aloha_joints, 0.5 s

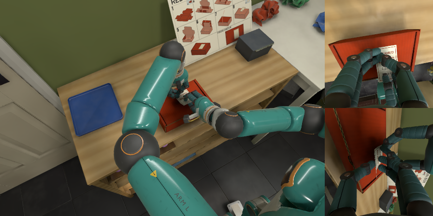R joints 61 6 -54 96 -5 -93 67, 533 86 905, 79 4 -61, 61 3 80, 5, tips 0 -16 145, 12 7 146, -12 5 147. L joints 89 39 -70 66 -92 80 -53, 591 108 893, 4 -11 -99, -14 -99 10, 0, tips 0 3 145, 12 -4 146, -12 -3 146. Torso joints 469. Base. Camera 223 304 1531, 46 -16 -88, -41 -91 -5
[1.547, 0.675, -1.226, 1.154, -1.612, 1.403, -0.919, 0.00, 0.000, 0.003, 0.145, 0.012, -0.004, 0.146, -0.012, -0.003, 0.146, 1.059, 0.113, -0.937, 1.667, -0.088, -1.631, 1.161, 0.04, 0.000, -0.016, 0.145, 0.012, 0.007, 0.146, -0.012, 0.005, 0.147, 0.469, 0.000, 0.000, 0.000]

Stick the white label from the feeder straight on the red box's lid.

[1.435, 0.789, -1.119, 1.192, -1.504, 1.301, -1.376, 0.00, 0.000, 0.004, 0.145, 0.012, -0.004, 0.147, -0.012, -0.003, 0.146, 1.058, 0.112, -0.938, 1.666, -0.089, -1.630, 1.162, 0.00, 0.000, -0.004, 0.140, 0.012, -0.002, 0.142, -0.012, -0.004, 0.142, 0.469, 0.000, 0.000, 0.000]
